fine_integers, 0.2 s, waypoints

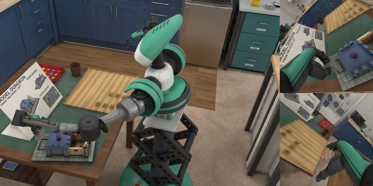R 335 -341 316, 1 0 -100, 98 20 1, 96, tips 15 -12 123, 21 106 124, 4 106 125, -13 107 122, -28 104 102. L 543 461 164, 1 0 -100, -42 91 -1, 19, tips 15 -31 124, 24 -64 125, 6 -65 124, -10 -43 56, -22 -42 51. Base. Camera -325 1192 1255, 29 -72 -62, -92 -40 4
33542,-34121,31563,19877,24242,158,9600,1496,-1208,12305,2109,10567,12423,397,10634,12532,-1253,10670,12162,-2814,10438,10222,54259,46092,16352,-6747,30627,-84,1875,1529,-3082,12387,2410,-6421,12527,638,-6493,12449,-984,-4292,5590,-2182,-4171,5097,0,0,0

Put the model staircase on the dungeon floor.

33549,-34100,31567,19876,24243,156,9600,1492,-1200,12307,2113,10562,12425,393,10631,12533,-1256,10666,12164,-2815,10434,10224,54624,45736,13315,-6613,30658,-84,395,1697,-5006,11766,2253,-5386,12219,624,-5649,12164,-1003,-4229,5647,-2146,-4172,5099,0,25,0
